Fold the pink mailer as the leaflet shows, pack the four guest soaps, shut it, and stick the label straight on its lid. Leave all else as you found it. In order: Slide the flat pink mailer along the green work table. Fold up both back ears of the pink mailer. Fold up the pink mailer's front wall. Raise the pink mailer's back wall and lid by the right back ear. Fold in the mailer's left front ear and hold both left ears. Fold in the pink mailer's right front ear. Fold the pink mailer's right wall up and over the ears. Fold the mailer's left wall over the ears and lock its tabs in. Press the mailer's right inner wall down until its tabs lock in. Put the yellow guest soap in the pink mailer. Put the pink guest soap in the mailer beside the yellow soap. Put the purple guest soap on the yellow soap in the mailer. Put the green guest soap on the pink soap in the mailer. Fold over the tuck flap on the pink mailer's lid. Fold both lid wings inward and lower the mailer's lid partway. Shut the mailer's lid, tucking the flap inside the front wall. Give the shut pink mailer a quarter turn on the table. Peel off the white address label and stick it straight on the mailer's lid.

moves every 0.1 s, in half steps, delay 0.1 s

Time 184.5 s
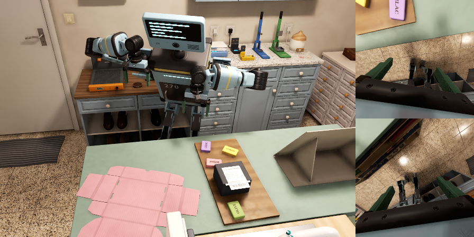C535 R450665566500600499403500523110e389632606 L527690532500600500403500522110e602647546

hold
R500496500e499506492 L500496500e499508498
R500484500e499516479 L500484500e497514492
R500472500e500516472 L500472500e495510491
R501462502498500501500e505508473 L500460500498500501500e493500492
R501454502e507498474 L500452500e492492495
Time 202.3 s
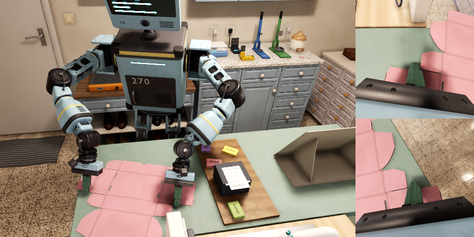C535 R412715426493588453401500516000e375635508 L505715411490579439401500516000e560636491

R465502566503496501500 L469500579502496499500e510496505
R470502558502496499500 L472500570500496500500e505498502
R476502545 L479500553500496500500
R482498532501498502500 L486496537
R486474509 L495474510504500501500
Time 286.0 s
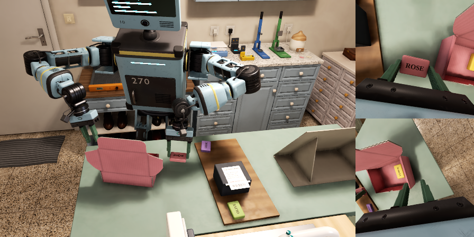C535 R414682467526593474406531516030e343623533 L503695457497596471401500510069e575623498

L396480483498502501500e408492464
L395494481e403502467
L401510479e403512474
L410526480e410520482
L426552484e425536487
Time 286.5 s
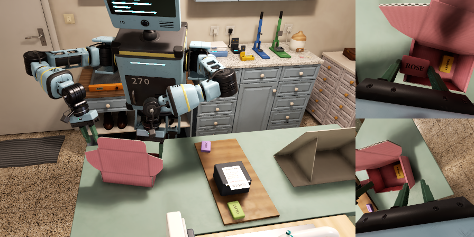C535 R414682467526593474406531516030e343623533 L474693452497596471401501511069e548622488

L459580492e452550492
L488594496e477554496
L504574499e493540498
L504544501501502502510e498524501
L502516499500502500509
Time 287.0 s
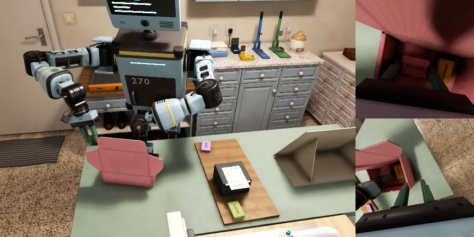C535 R414683467526593475406531516030e343624533 L464712450497596471401500511069e535634486

L501506502500500500500
hold
hold
hold
hold
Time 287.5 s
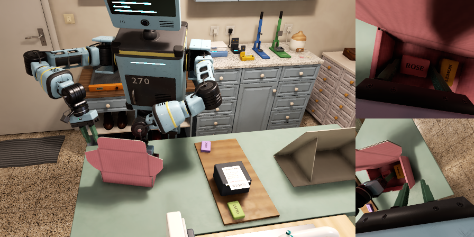C535 R414683467526593474406531516030e343623533 L464714450496596471401500512078e535635486

hold
L501456497
L504414501500498500503
L521408510500490500500
L540430522502478499500e536450506
L566454533500462500500
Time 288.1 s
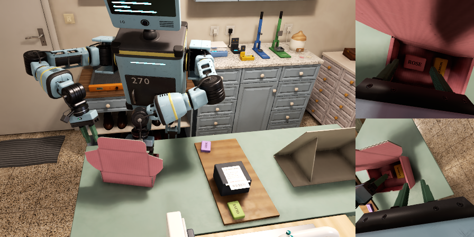C535 R414682467526593474406531516030e343623533 L465702450497596471401500510081e539628487

L584478544499452498505
L594490548501448497500
L595496550502446499503e566486518
L593504551500446500500e565490521
L594508553500446500500e564498523
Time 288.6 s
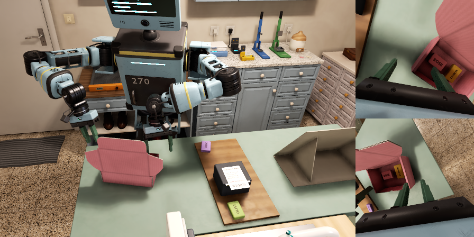C535 R414682467526593474406531516030e343623533 L488693463510596472406500465089e556620490

L594508553502444499500
L593510551502446499505
L591512552501446497500
L592512554501446497503
L592510554502446499500e570506547
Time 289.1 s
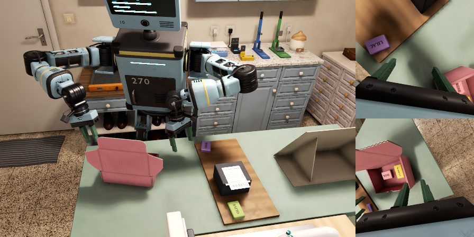C535 R414682467526593474406531516030e343623533 L511695476521596480432499427094e575622498

L592510554500446500500e569506554
L590512552500446500500
L582512549502450499500
L550508531502470499500
L514502510500490500503
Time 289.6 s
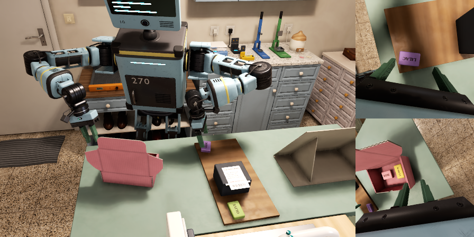C535 R414682467526593474406531516030e343623533 L539699492528596495482500402097e595625514

hold
hold
hold
hold
hold
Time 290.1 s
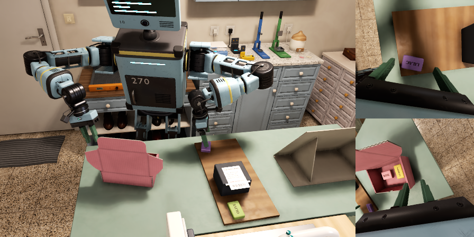C535 R414683467526593474406531516030e343623533 L540699493529596496486500401100e596626516

hold
L497524499500500500496
L496550499
L496560501500498500496
L498554501e486520486
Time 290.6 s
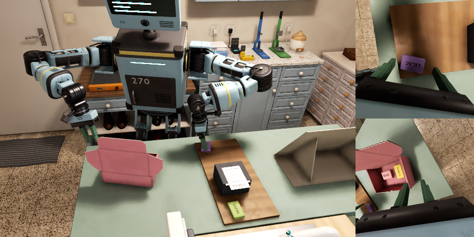C535 R414683467526593474406531516030e343623533 L540706493529596496486500401094e595628514

L498532501500500500496e492508490
hold
hold
L500498500500500500496
hold
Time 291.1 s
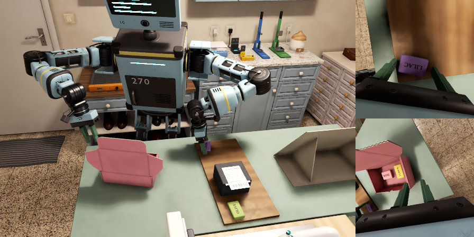C535 R414682467526593474406531516030e343623533 L540712493529596496487500401090e593631512

L500502500500500500496
hold
L500500500500500500496
hold
L500500500500500500496
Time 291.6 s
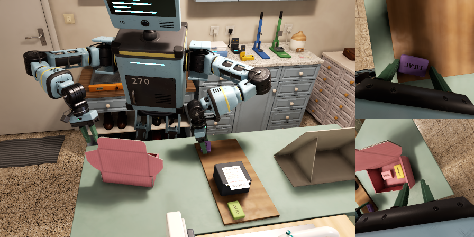C535 R414682467526593474406531516030e343623533 L540712493529596496487500401078e593631512

hold
L500500500500500500496
hold
L500500500500500500496
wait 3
L487466494500508500500
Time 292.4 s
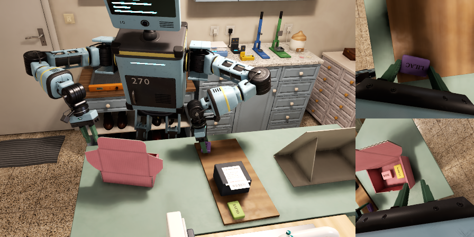C535 R414682467526593474406531516030e343623533 L540712493529596496487500401069e593631512

L470438488500516500500
L445446478500526500500
L428470471500534500500e442476451
L422480467500538500500e435478449
L423482469500538500500e435482456
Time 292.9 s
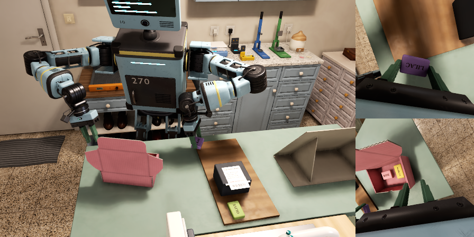C535 R414682467526593474406531516030e343623533 L526701488528596490465500406069e586626506

L423482469500538500500e436486460
L423480469500538500500e438486465
L421482469500538500500e440488469
L420480468499538503500e437490474
L421484465501538502500e440490477
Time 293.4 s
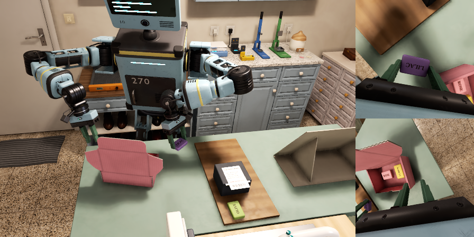C535 R414682467526593474406531516030e343623533 L504696479522596481434501425069e568621495

L421486465500538500500
L419490466498538501500
L419494466498538501500
L419496464500538500500
L418498462501538502500e439502490
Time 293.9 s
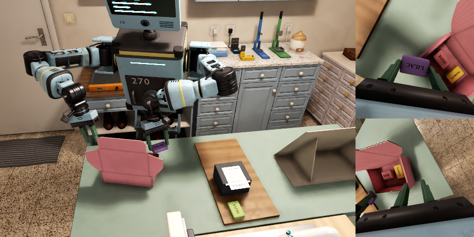C535 R414682467526593474406531516030e343623533 L482693469514596474411501454069e550620489

L418502462499538503500e440504492
L418504462498538501500e438510493
L416508463500538500500e434518494
L415506461498538501500e435516498
L418510462499538503500e439518501
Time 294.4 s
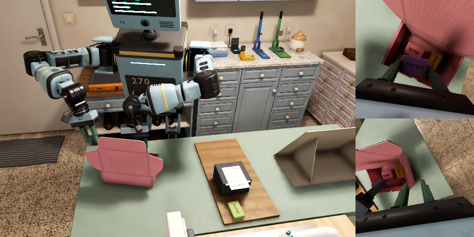C535 R414682467526593474406531516030e343623533 L459694458504596471401501489069e533623487

L426518466501536502500
L451548477500524500500
L475580490498510501500
L492570496
L499540498500500500510
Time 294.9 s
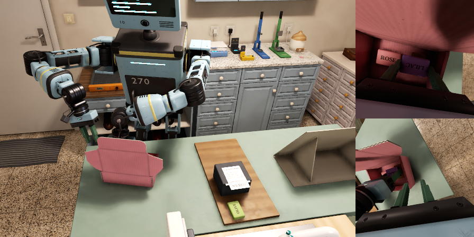C535 R414683467526593475406531516030e343623533 L445704452497596471401500512069e519632487

L502518499500500500509
hold
hold
hold
hold
L503454501e506466500
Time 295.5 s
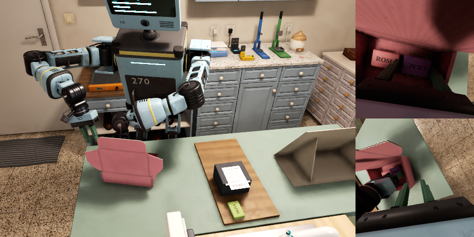C535 R414682467526593474406531516030e343623533 L445710452497596471401500512078e518636488

L510412498e518444498
L544420492500498500500e549450495
L583460489502494499500e579470494
L601474480503492501500e593478498
L606484482503492501500e595484503
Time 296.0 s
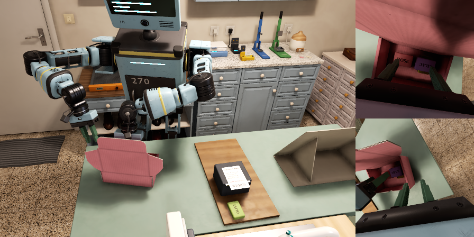C535 R414683467526593475406531516030e343623533 L454695450497596471400500510078e528626487

L608492486502492499500e595490508
L606488482502492499500e590490514
L608490480502490499500e586494520
L607492478502490499500e581496524
L605492472502492499500e573496524
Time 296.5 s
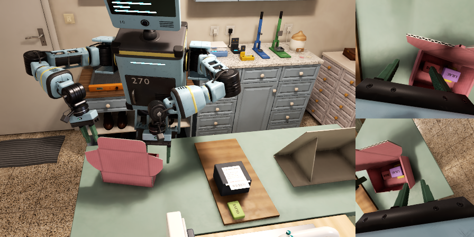C535 R414682467526593474406531516030e343623533 L487691445499596472400499500078e554623490

L600490465502492499500e565498525
L596484454500492500500e553498523
L592482449500492500500
L590486444502492499500
L585482437502492499500
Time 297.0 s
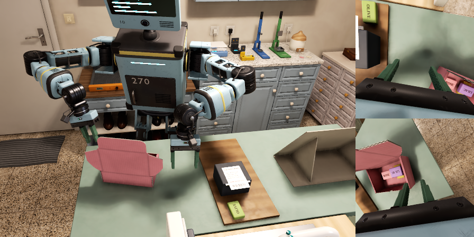C535 R414683467526593475406531516030e343623533 L514687433501596474400499493078e571622496

L583488436502492499500
L584494433499492498500e500504500
L584504433499492498500e492506495
L583514436500492500497e486516490
L584532444502492499500e483528487
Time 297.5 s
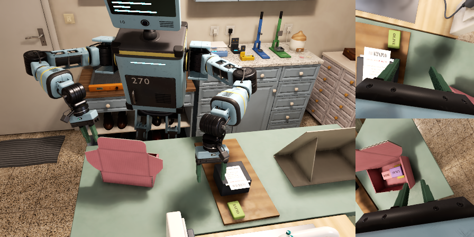C535 R414683467526593474406531516030e343623533 L538686415504597475401500485077e573624497

L583542448500492500500e477534483
L580554456500492500500
L574554462500492500500
L546540479
L514516493499498498500
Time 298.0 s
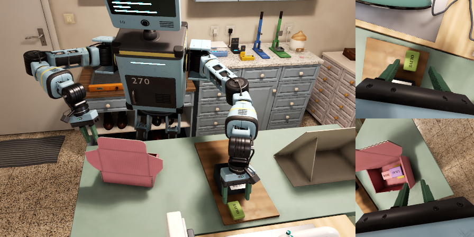C535 R414683467526593474406531516030e343623533 L560699404505597477402500478075e566634493

L499500498
hold
hold
hold
L501526502500500500496
L501550504
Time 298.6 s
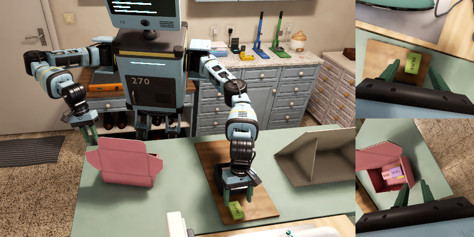C535 R414682467526593474406531516030e343623533 L560699403506597477402500478075e564636492

L501560502500500500496
L502554499
L500534500500500500497
hold
hold
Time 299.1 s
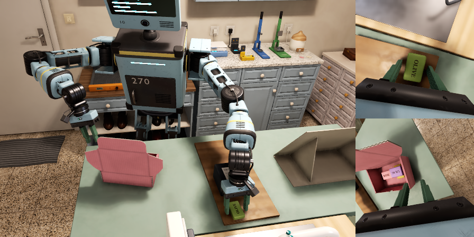C535 R414683467526593475406531516030e343623533 L561712404506597477402500478064e562643492

L501500502500500500496
hold
L502500499500500500496
hold
L498500501500500500496
